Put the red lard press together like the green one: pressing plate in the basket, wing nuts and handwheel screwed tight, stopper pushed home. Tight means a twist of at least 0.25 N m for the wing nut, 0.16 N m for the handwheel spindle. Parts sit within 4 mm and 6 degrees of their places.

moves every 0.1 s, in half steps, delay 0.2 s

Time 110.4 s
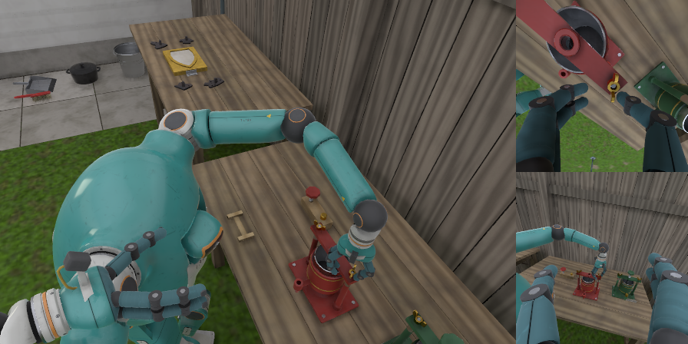C545 R475618313584510553553479418126t500425646i512574647m488574647e440673241 L567710366500600500590500456042t500531646i512472647m488472646e533638433

L490502540500506503500t500495499
L507502542501506501500t500494499e498494531
L527502539501506501500t500495499
L538502527500506500500t500496500
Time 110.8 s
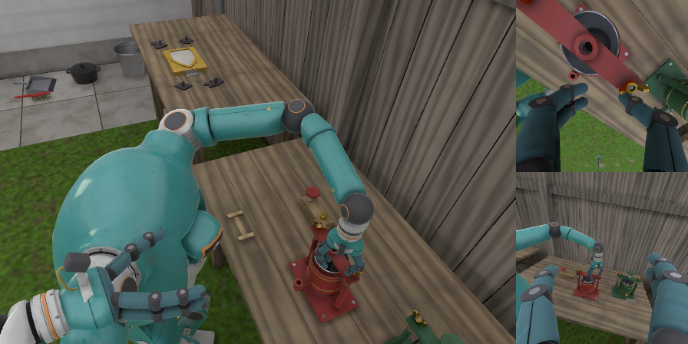C545 R475618313585510553553479418126t500425646i512574647m488574647e439673241 L563710372499600499587500451042t500531646i512472647m488472646e533636440

L541504509500504500500
L539504493500504500500t500502501
L529502475501506501500t500504501
L516502466501508499500t500506501
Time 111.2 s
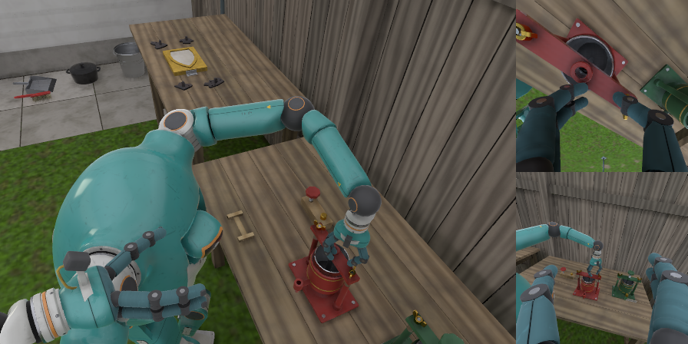C545 R475618313584510553553479418126t500425646i512574647m488574647e440673241 L569710376499600499585500448034t500524645i512472647m488472646e533637440

L500500462501508499500t500507501
L485500464500506500500t500507501
L470498474500506500500t500506501
L461500488500508500500
